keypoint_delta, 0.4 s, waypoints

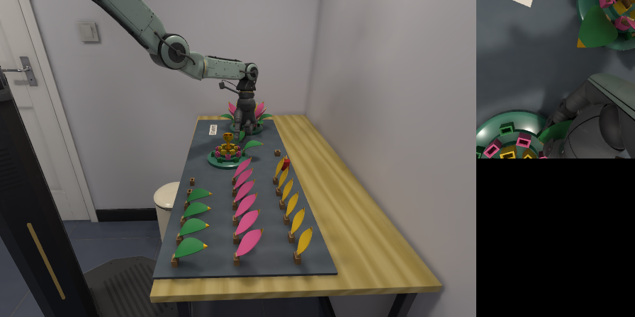R -1 440 1003, -20 62 -76, 22 78 58, 0, tips 20 48 148, 31 65 150, 8 63 150, -13 52 67. Base. Camera 509, 0 47 88, 100 0 0

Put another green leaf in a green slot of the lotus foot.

R501500501499497498501504503t500500500i500500500m500500500r500500500 B500500500
